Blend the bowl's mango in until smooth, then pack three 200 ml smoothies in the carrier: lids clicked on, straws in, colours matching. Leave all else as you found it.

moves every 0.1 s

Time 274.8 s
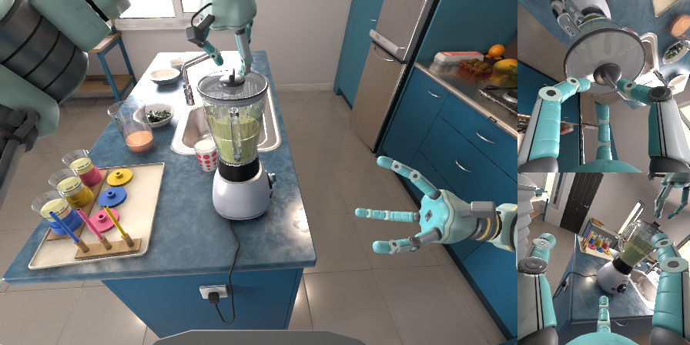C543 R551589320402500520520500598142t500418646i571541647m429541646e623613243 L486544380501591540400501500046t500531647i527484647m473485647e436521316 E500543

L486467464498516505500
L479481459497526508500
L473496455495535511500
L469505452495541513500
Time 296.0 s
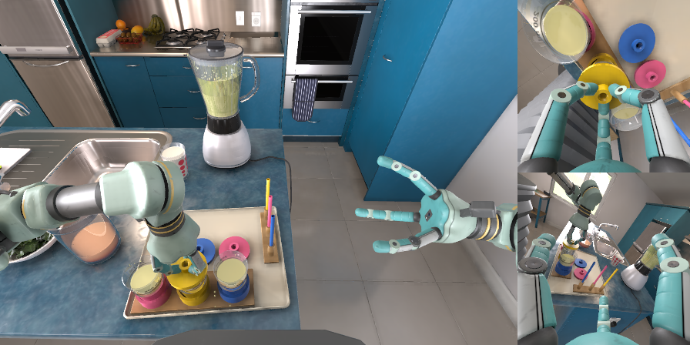C543 R551589320402500520520500598142t500418646i571541647m429541646e623613244 L460627311500600501500499600018t500516645i515492645m485492645e392581301 E500543

Lt500492496i488507494m512506494
Lt500501500i500500501m500500501
Lt500502500i501499500m499499500
Lt500502500i503499500m498498500
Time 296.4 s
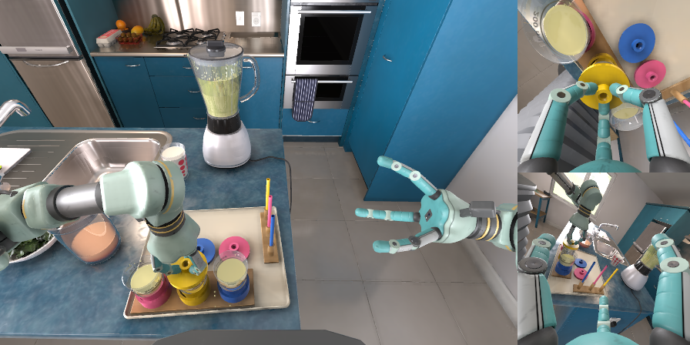C543 R551589321402500520520500598142t500418646i571541647m429541646e623613244 L460627311500600501500499600021t500519646i516491646m484491646e392581301 E500543

Lt500503500i503498500m497498500
Lt500511500i510494500m490494500
Lt500511501i512493501m488493501
Lt500509501i513492501m487492501
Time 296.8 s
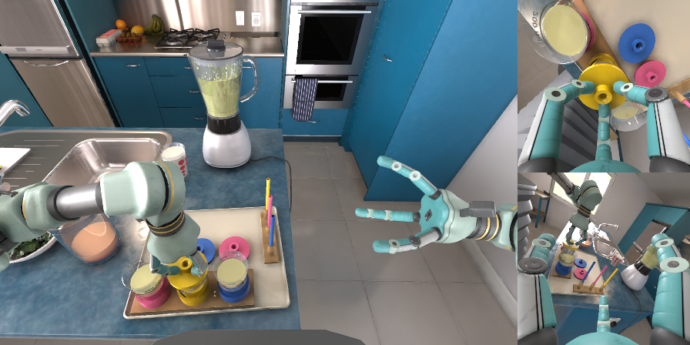C543 R551589321402500520520500598142t500418646i571541647m429541646e623613244 L460627311500600500500500600036t500527646i522487645m478488645e392581301 E500543

Lt500506501i510494501m490493501
Li508495501m492495501
L499496498
L499489498t500493498i492505498m509505498
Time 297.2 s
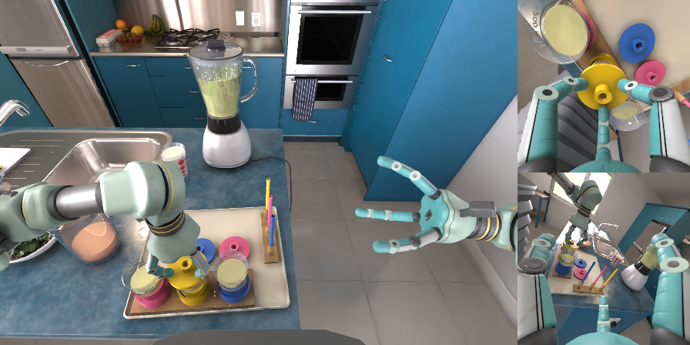C543 R551589320402500520520500598142t500418646i571541647m429541646e623613244 L460627311500600501500499600051t500532646i530483646m470483646e392581301 E500543

L499476500t500481493i477513491m524514491
L498463504t500470486i463522479m537522479
L497461519t500506502i504498502m496498502
L496467537i516491508
